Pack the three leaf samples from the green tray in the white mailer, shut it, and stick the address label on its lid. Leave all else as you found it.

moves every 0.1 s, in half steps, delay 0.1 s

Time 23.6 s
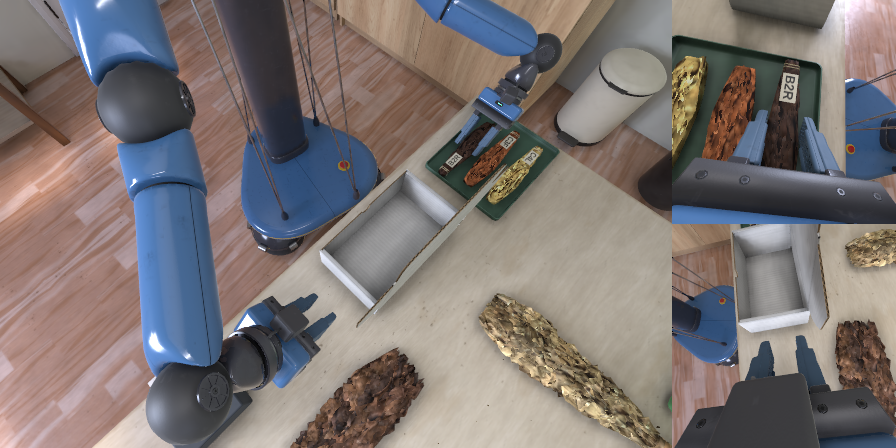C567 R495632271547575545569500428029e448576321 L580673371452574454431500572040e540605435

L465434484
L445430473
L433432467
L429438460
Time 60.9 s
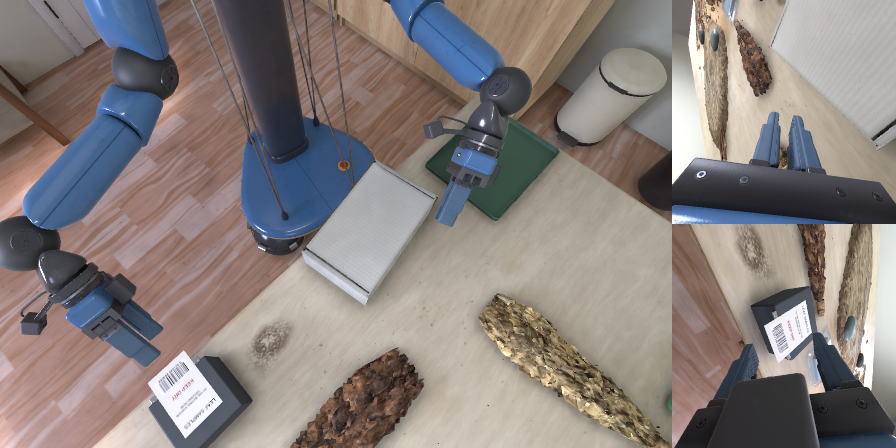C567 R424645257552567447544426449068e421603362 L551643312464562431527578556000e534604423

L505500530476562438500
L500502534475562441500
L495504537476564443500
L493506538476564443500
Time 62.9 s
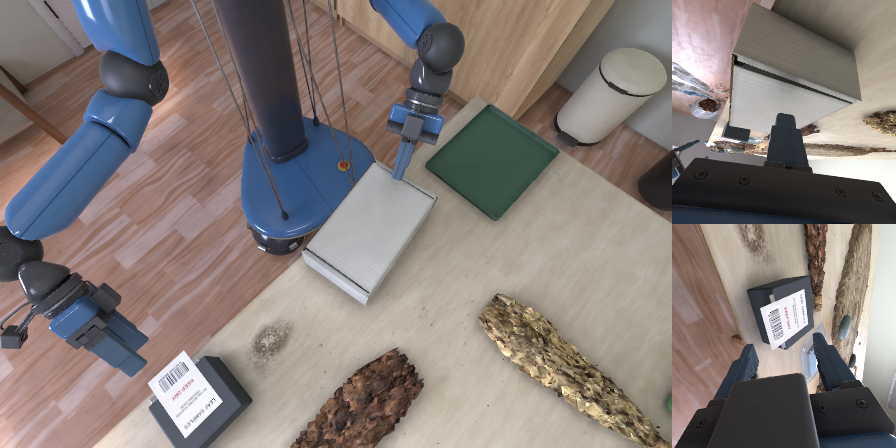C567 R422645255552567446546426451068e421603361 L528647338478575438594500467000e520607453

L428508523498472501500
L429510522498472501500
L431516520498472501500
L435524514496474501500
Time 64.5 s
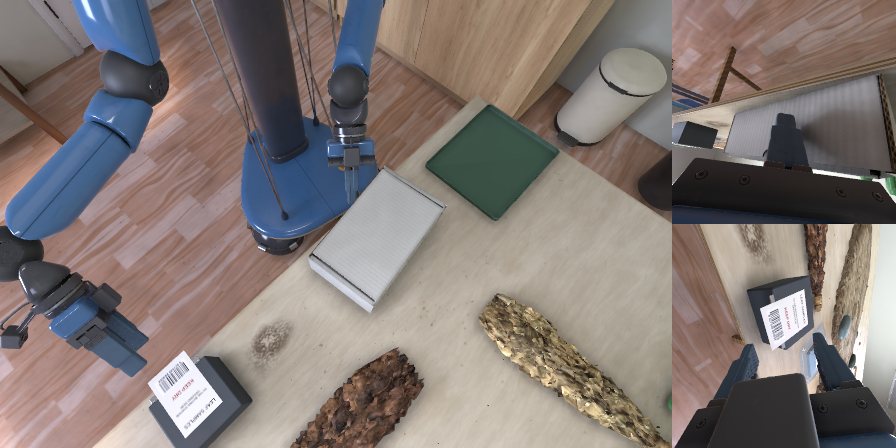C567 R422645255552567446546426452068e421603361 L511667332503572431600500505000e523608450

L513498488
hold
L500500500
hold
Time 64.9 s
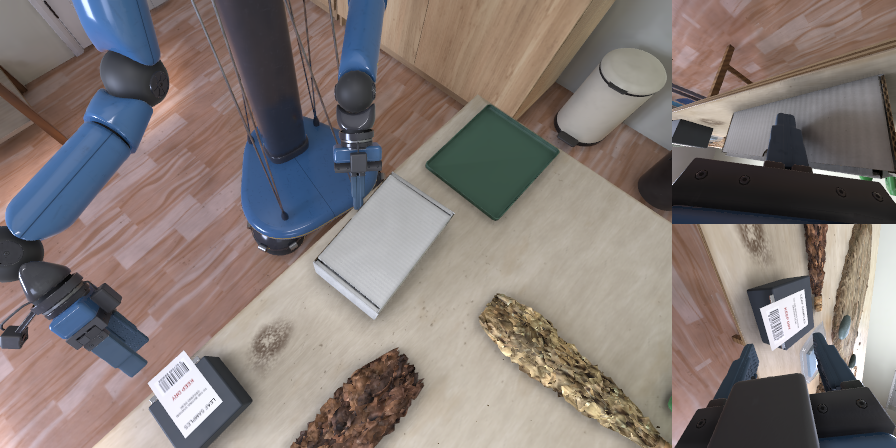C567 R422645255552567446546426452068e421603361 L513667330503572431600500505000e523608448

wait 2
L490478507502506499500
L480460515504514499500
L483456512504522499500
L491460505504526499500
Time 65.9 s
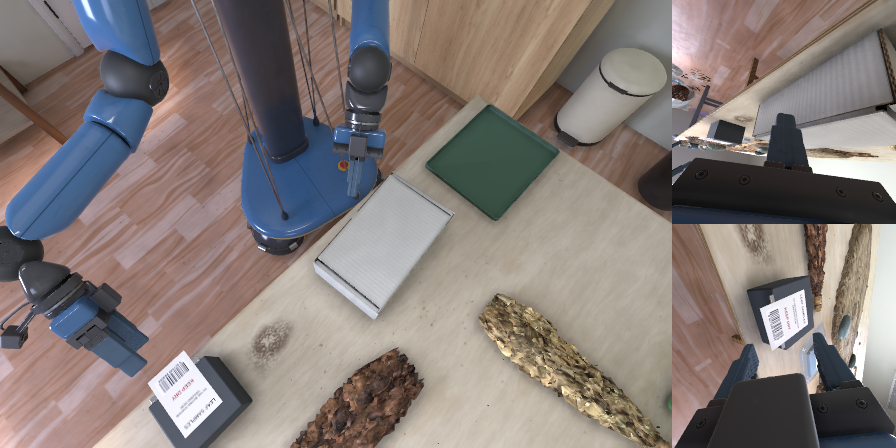C567 R422645255552567446546426452068e421603361 L510654332485574434598500479000e522608450

L516482445498528501500
L520486437496528501500
L518496444496524501500
L514508458498518501500
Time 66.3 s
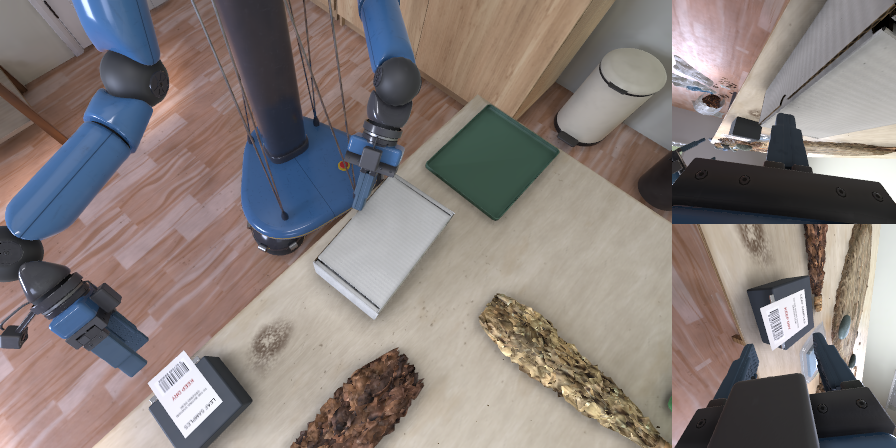C567 R422645255552567446546426451068e421603361 L513650319470573438590500456000e524607433

L508520479498510501500
L504526492
L500526500
L501520502
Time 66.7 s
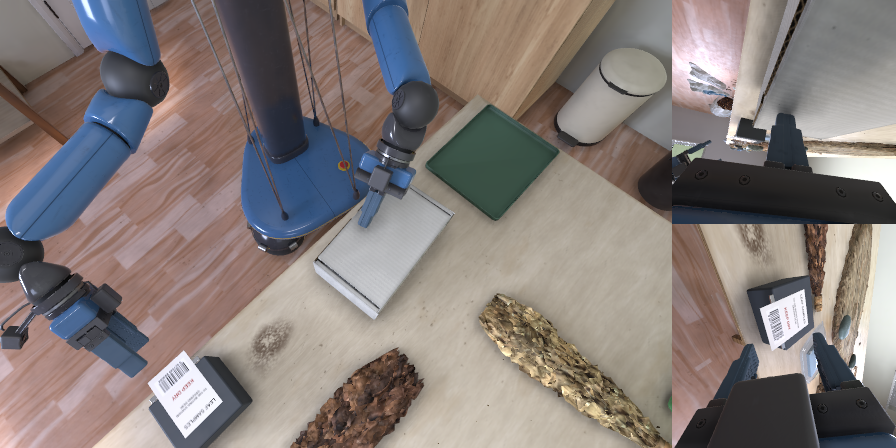C567 R422645255552567446546426451068e421603361 L515654314465572440587500450000e524606429

L499514503
hold
hold
L506480505
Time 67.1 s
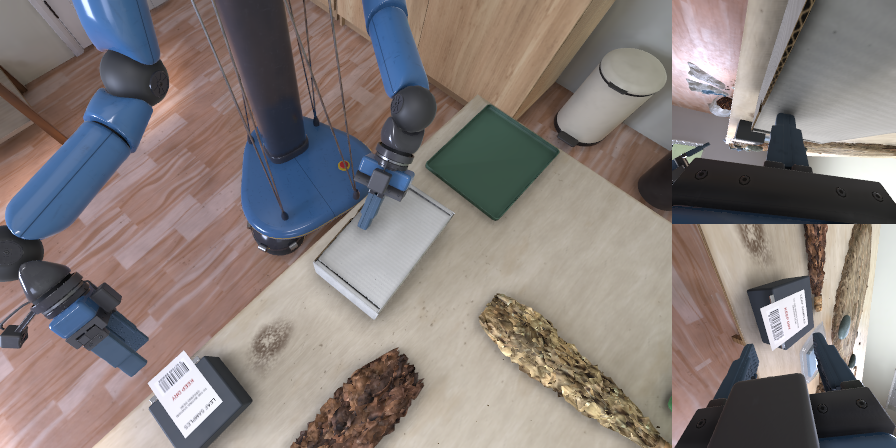C567 R422645255552567446546426452068e421603361 L515656314465571439587500450000e524606429

L518456511
L550456526
L579472544
L593480550
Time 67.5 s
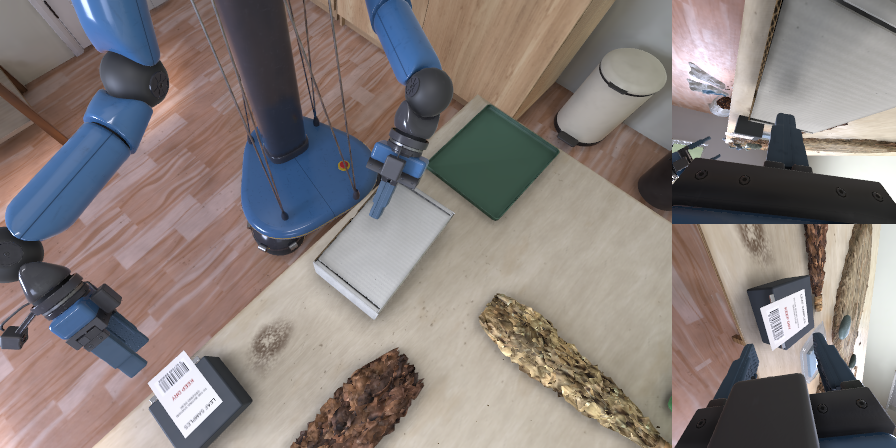C567 R422645255552567447546426451068e421603361 L525648320465572440587500450000e525607433

L593482550
L578486542
L558490530
L530496516
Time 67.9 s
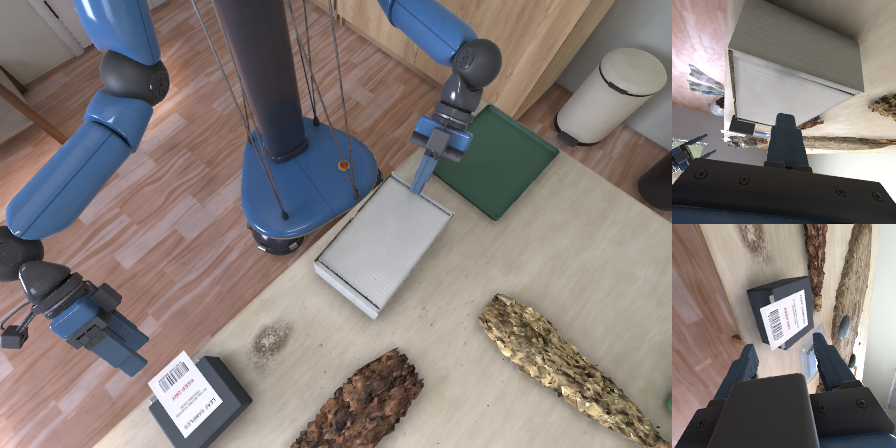C567 R422645255552567446546426452068e421603361 L542645329465572439587500450000e527607436

L510498505
hold
hold
R512514490
R521528481
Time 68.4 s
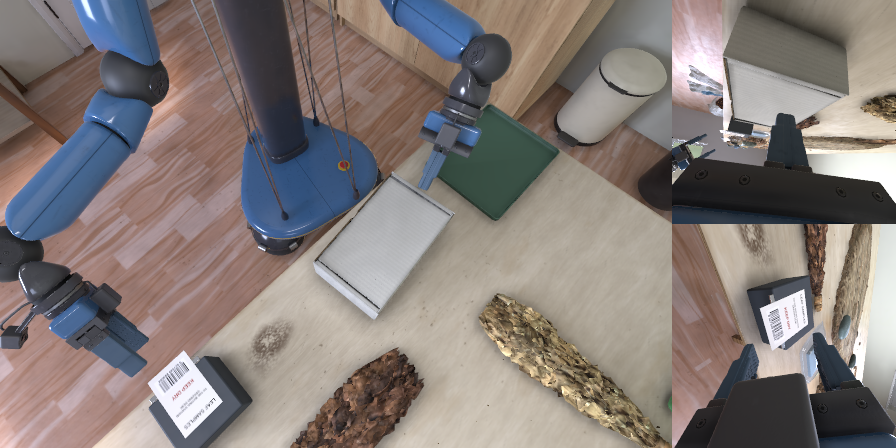C567 R422645255552567446546426452068e421603360 L543645330465572440587500450000e527607436

R526532475
R526532475
R524530478
R521526481
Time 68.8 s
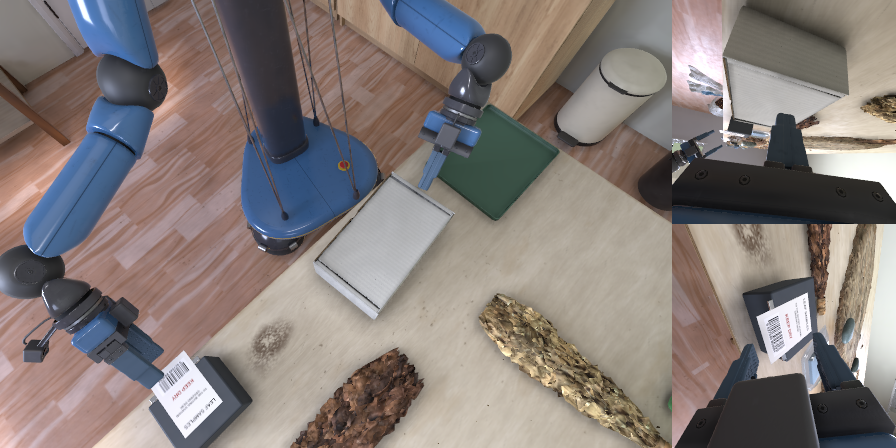C567 R428653250552567447546426451068e421601356 L543645330465572440587500450000e527607436

R511514488
hold
R500500500
R500500500498500501460
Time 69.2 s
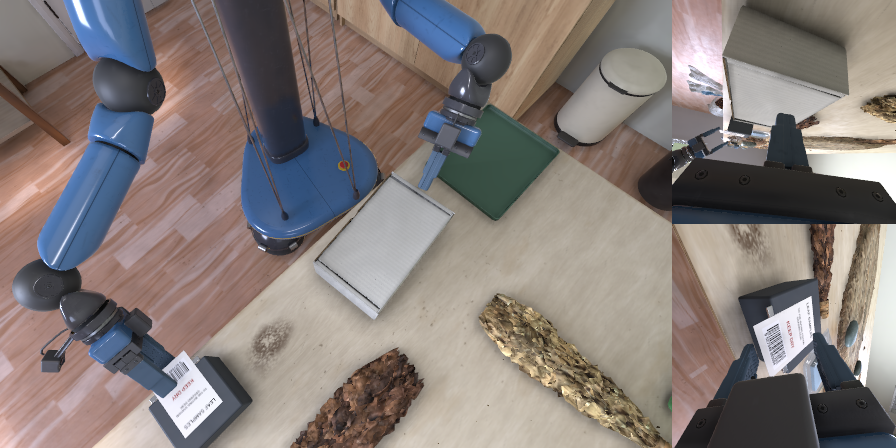C567 R430656247552567447546426452068e421601354 L543645330465572440587500450000e527607436

R500500500498498501460
R500498500500500500460
hold
R501500502500500500460
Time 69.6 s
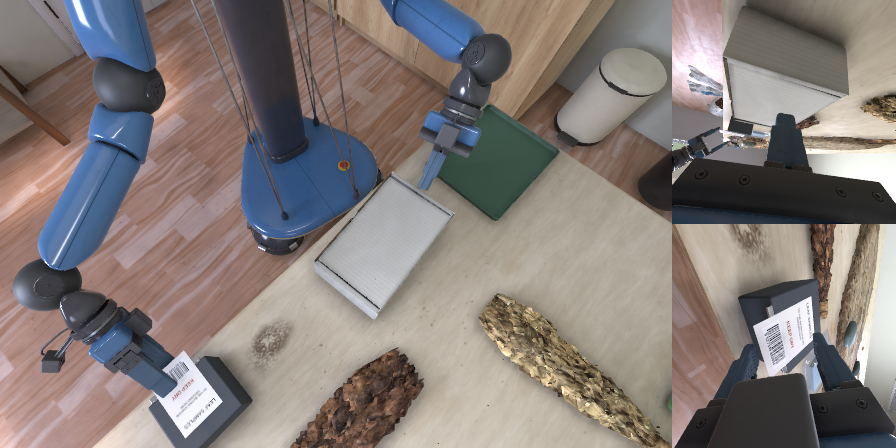C567 R430656247552567446546425452057e421601354 L543645330465572440587500450000e527607436

R500500500500500500460
R503498497500500500464
hold
hold
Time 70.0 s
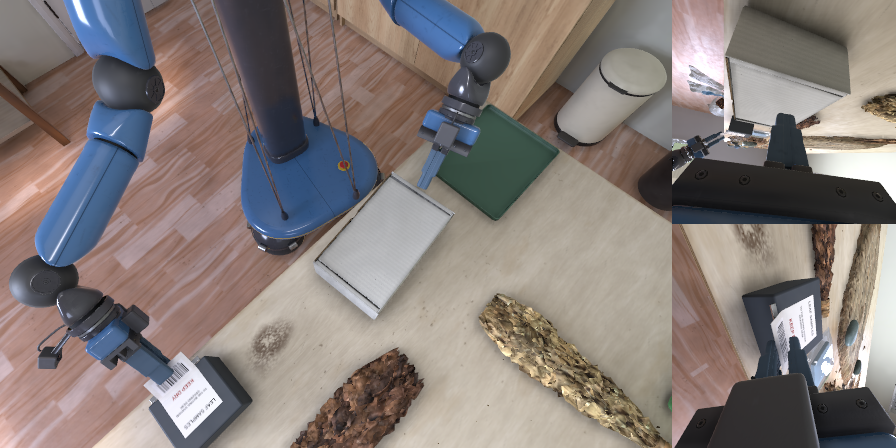C567 R429655248552567446546426452001e421601354 L543644330465572439587500450000e527607436

hold
hold
hold
R506480494
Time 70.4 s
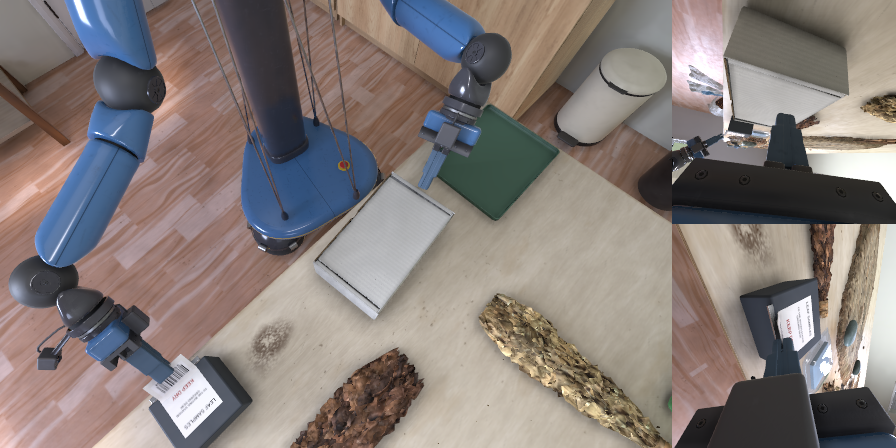C567 R429655248552567446546426452000e421601355 L543644330465572439587500450000e527607436

R505454494
R501436497
R501432504
R509428510
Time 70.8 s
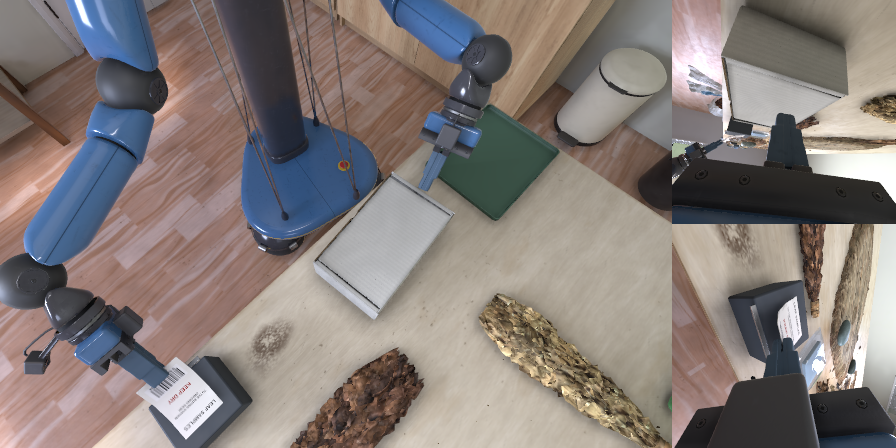C567 R430645247552567447546426452000e422602356 L544645329465572440587500450000e527607436

R522434516500498500500
R549458531
R576482547500498500500
R587496556500496500500
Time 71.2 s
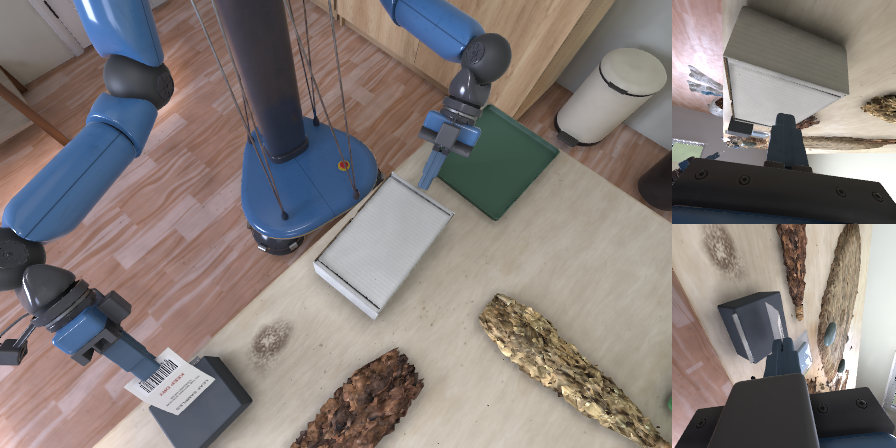C567 R438633252552567447547426452000e426604363 L543645330465572440587500450000e527607436

R588500558
R588502560502498499500
R588502560503496501500
R587500556
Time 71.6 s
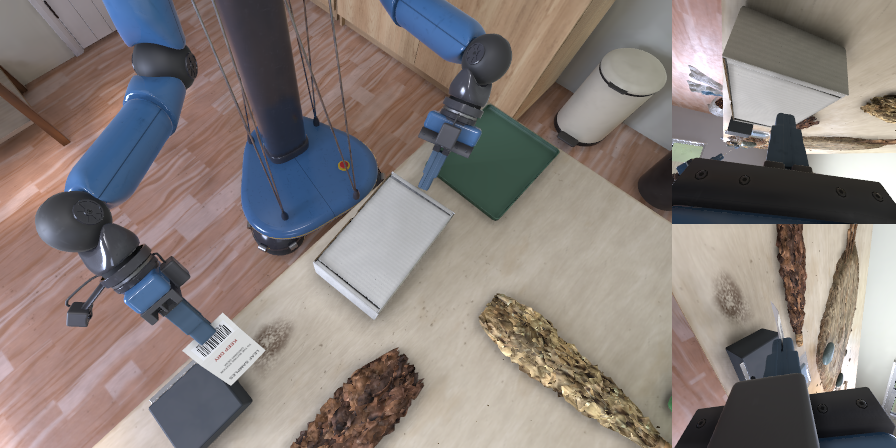C567 R458633265552568449548427452000e431607375 L544645330465572440587500450000e527607436

R588502558
R590502558500496500500
R590500558
R588500558502496499500
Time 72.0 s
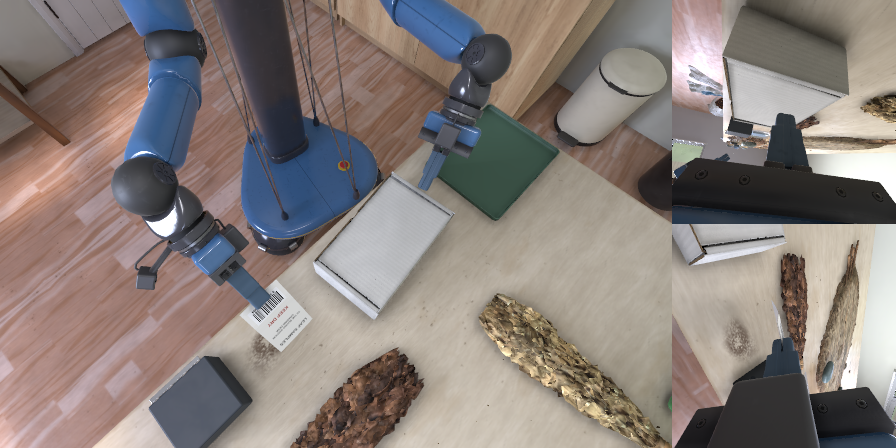C567 R478634277553569450550427453000e432608385 L543645330465572440587500450000e527607436

R586502559503496501500
R588500558
R588502558502496499500
R590500558
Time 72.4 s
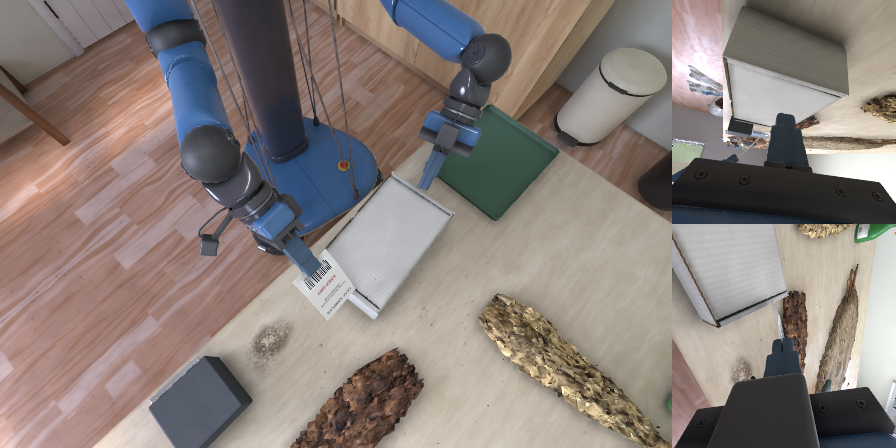C567 R497634290553570452552428453000e430608389 L543645330465572440587500450000e527607436

R588500558500496500500
R588500558
R585500555503498501500
R571500547503496501500
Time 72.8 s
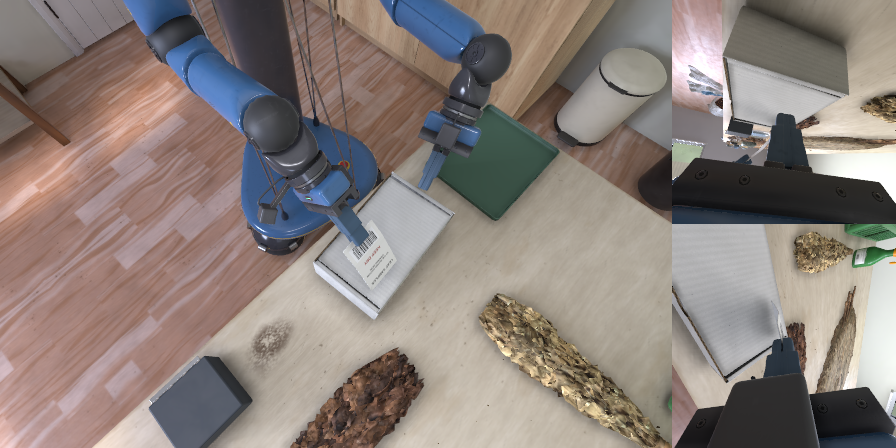C567 R517634303554570453553429454000e432608387 L543645330465572440587500450000e527607436

R551502536
R527500519
R508500506
hold
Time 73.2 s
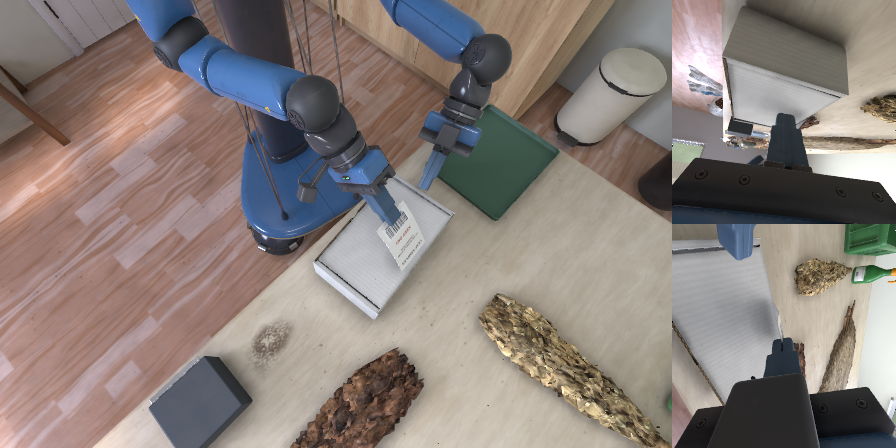C567 R527634309554571454554429454000e434608385 L544645330465572440587500450000e527607436

hold
hold
hold
R501512504 L495502483
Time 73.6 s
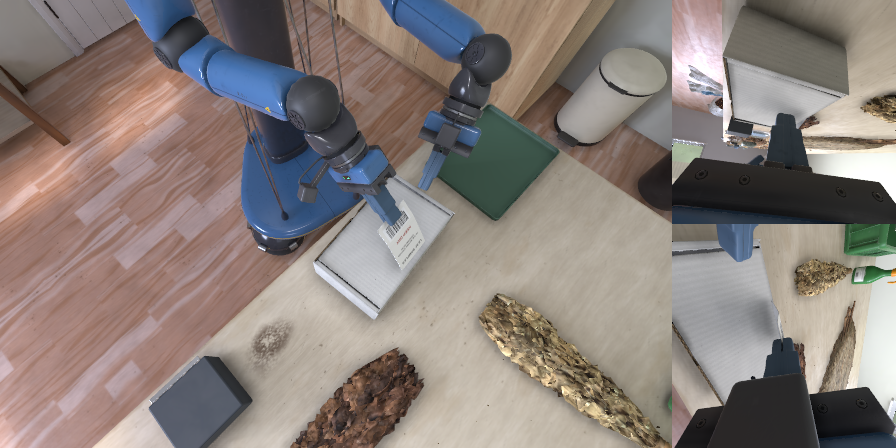C567 R526634309554571454554429454000e434608385 L543645330465572440587500450000e527607436

R500526506500502500500 L489504464500502500500
R491530511 L483506447
R484528516 L478508438
R480528517 L477508434
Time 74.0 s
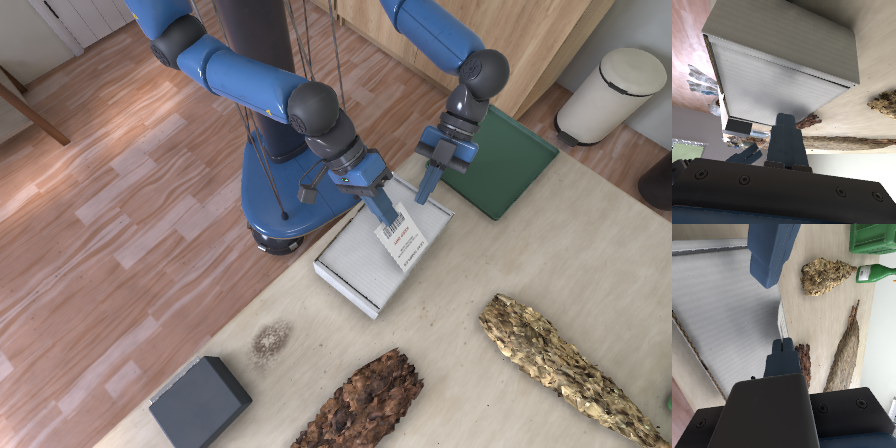C567 R525640311554571454553429454000e431608388 L540646319465572440586500449000e530606428

R480532517 L478508436
R483534514 L476514438
R487536512 L476520443
R490534507 L478524457
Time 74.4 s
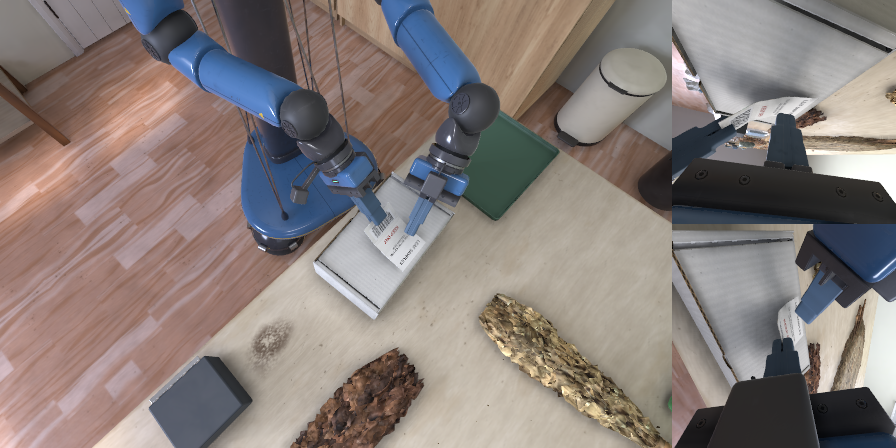C567 R521648314554571454553429454000e427608391 L534649305465572440586500449000e531603416

R493530504 L481526472
R497522503 L489528487
R499514503500500500513 L497524497
R499508503 L501514502
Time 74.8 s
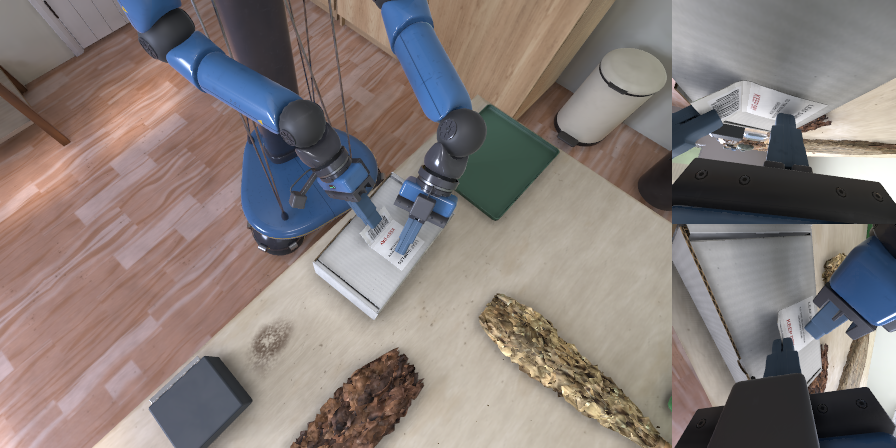C567 R520653315554570454553429454000e426608392 L532655301465572440586500449000e531601413

hold
hold
hold
hold
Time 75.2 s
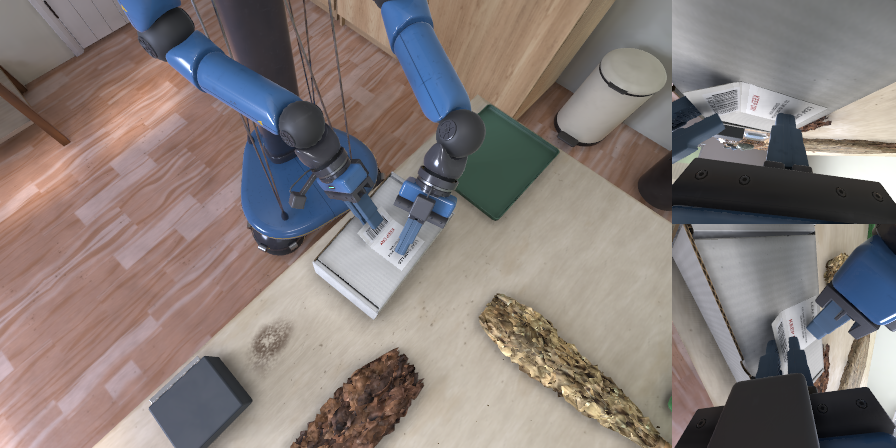C567 R520654315554571454553429454013e426608392 L532655301465571439586500450000e531601413

hold
R501500497
R503500497
hold
R501500497
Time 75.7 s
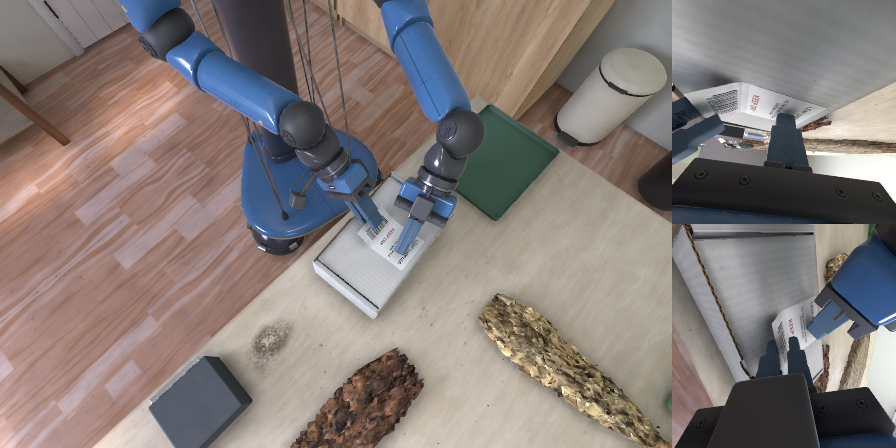C567 R520653315554571454553429454013e426608392 L532655301465571439586500450000e531601413

hold
hold
R487500511
R471498522 L499506503
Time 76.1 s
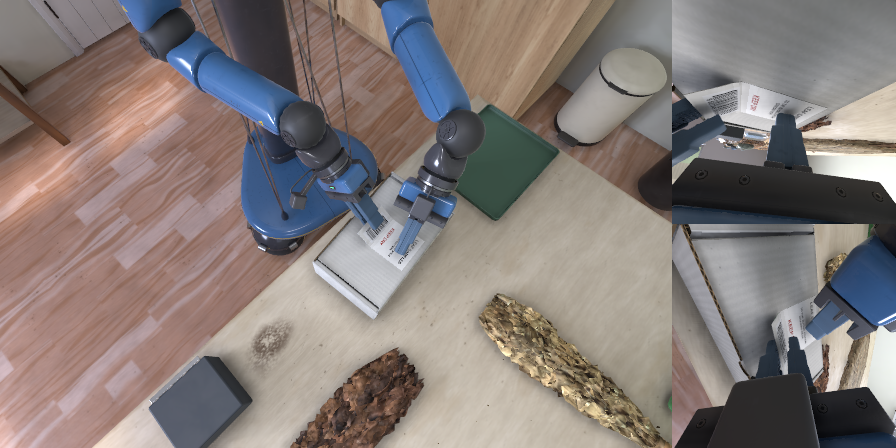C567 R520653315554571454553429454013e425607392 L532655301465571439586500450000e531601413

R460488521 L497498505
R456472512500500500540 L490488509
R446454502500500500540 L474486523
R440442496500500500540 L458494534
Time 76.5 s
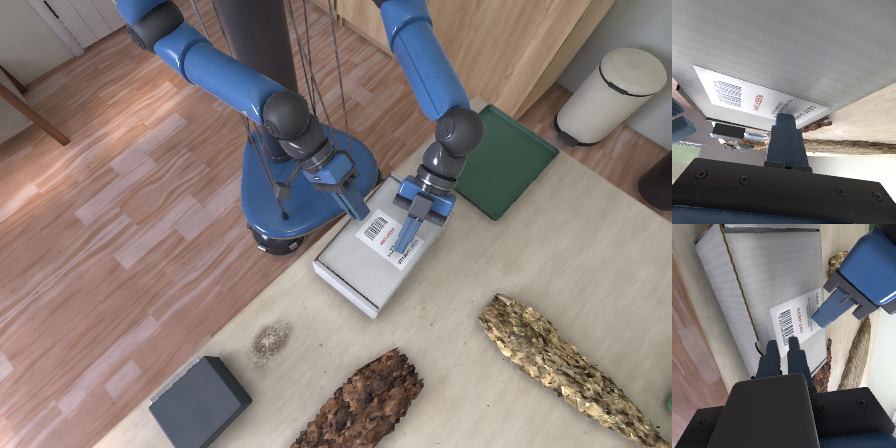C567 R511649319554571454554429454013e418606399 L530653302465572440586500450000e530603416

R437436493500500500540 L467510527
R441438491500500500540 L485522513
R454452494500500500540 L495518506
R469466495500500500540
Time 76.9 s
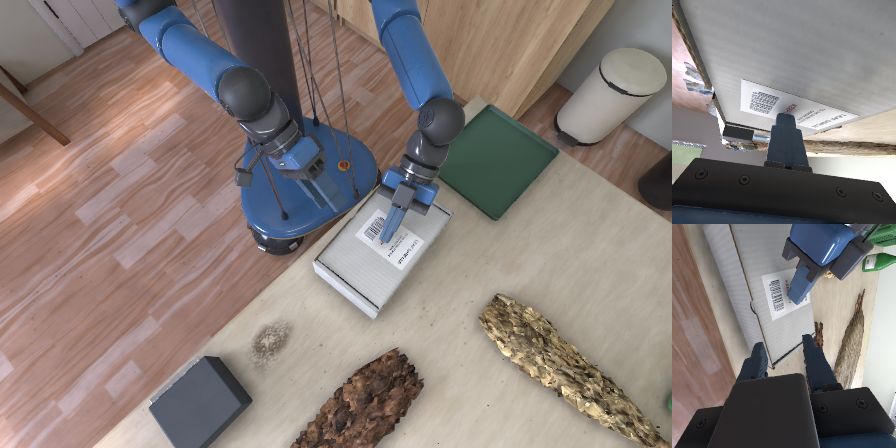C567 R497635318554570454553429454059e416604407 L524655307465571439586500450000e528604420

R484482495500500500528 L497496503
L490486509
L473484521
L460494534
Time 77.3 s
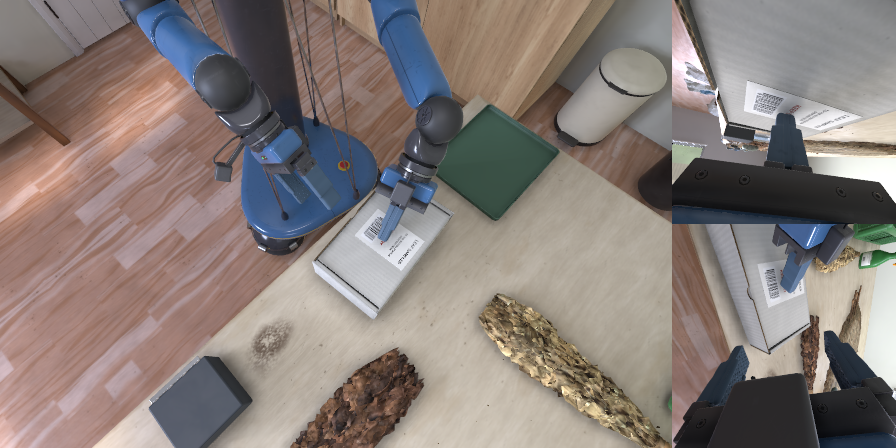C567 R494632317554571454553429454094e416604408 L523653309465572440586500450000e527605423

L469512527
L483524514
L495518504
hold
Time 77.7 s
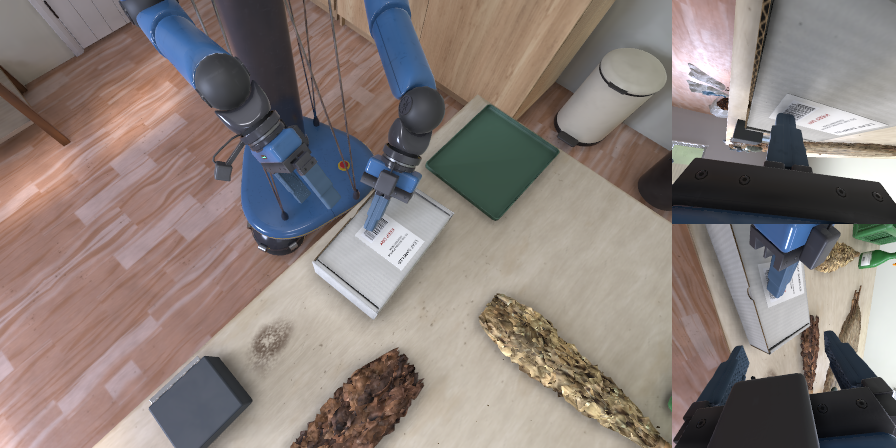C567 R494632317554570454553429454094e416604408 L517655313465571439586500450000e525606427

hold
hold
L504484505
L510458512502502499540
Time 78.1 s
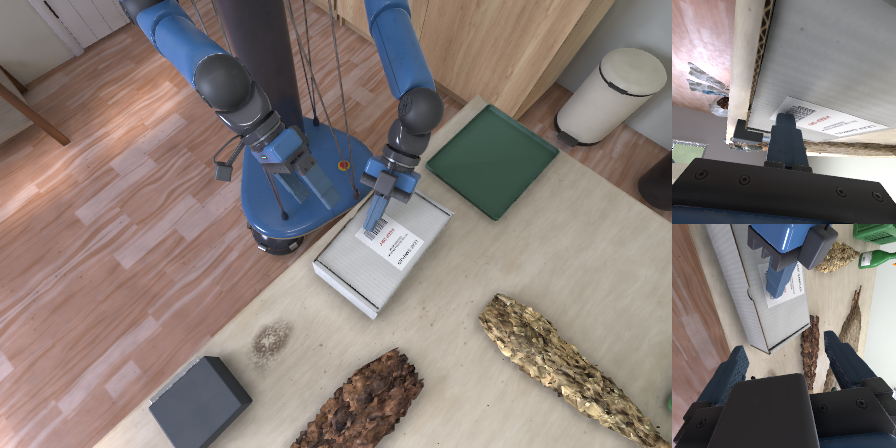C567 R494632317554570454553429454094e416604408 L517655314465571440586500450000e525606428

L533444525500500500540
L554446544500500500540
L564448555500500500540
L566450555500500500540
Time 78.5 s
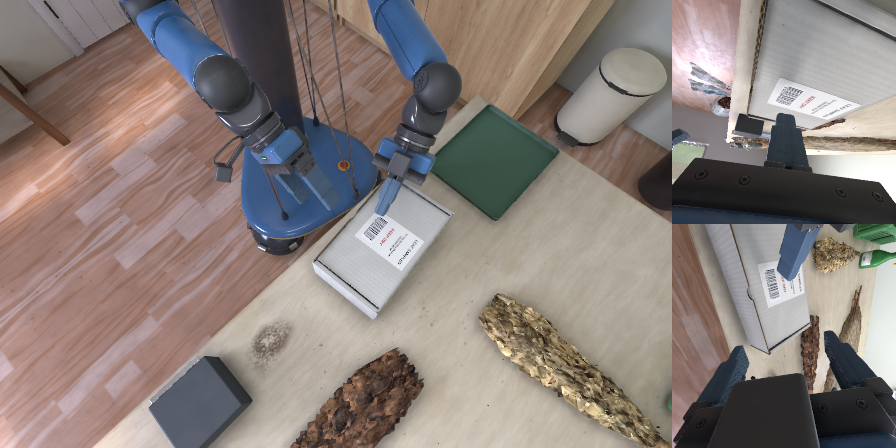C567 R494632317554570454553429454094e416604408 L526644321465572440586500449002e526607434

L554460546500500500540
L539472532500500500540
L522486516502500499540
L508494504502502499540
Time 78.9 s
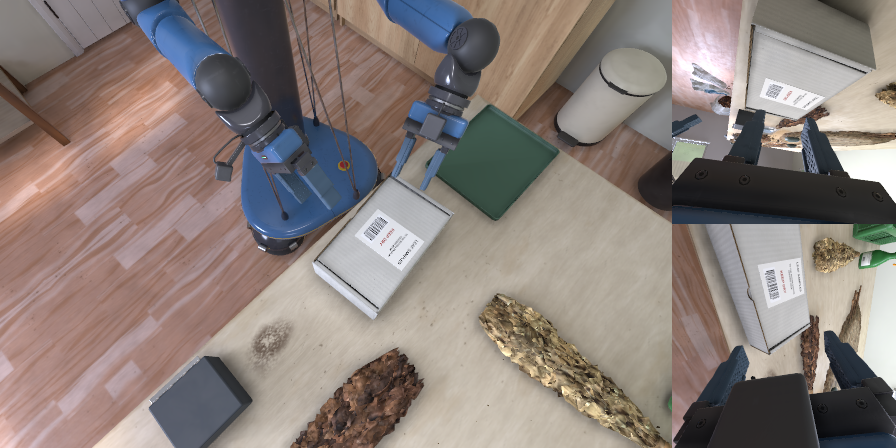C567 R494632317554570454553429454094e416604408 L537636330465572440586500450059e526607437

L500498500500500500528
hold
hold
hold
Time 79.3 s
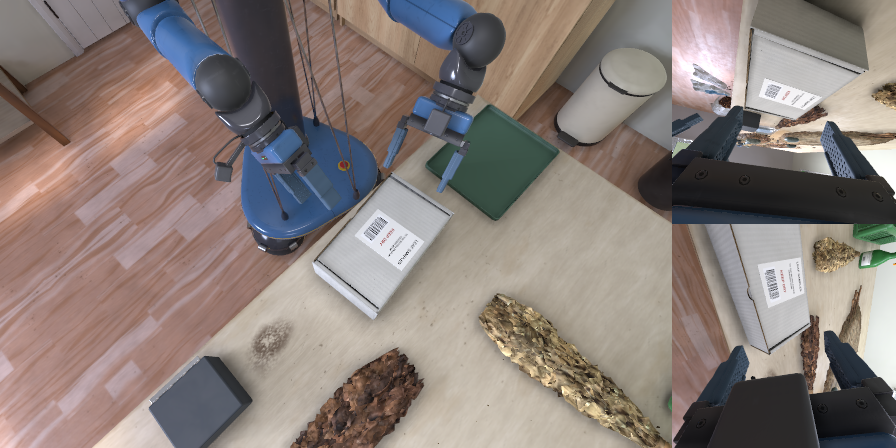C567 R494632317554570454553429454094e416604408 L537636330465572440586500450094e526607437

hold
hold
hold
hold
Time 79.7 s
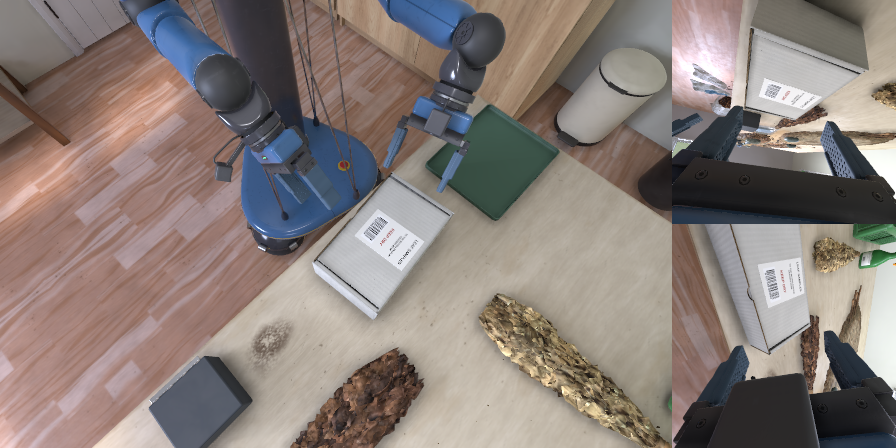C567 R494632317554570454553429454094e416604408 L537636330465572440586500450094e526607437

hold
hold
hold
hold
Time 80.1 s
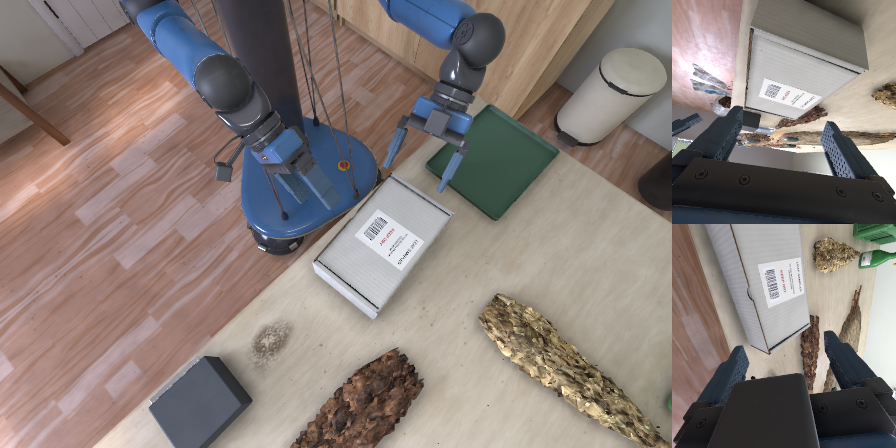C567 R494632317554570454553429454094e416604408 L537636330465572440586500450094e526607437

done
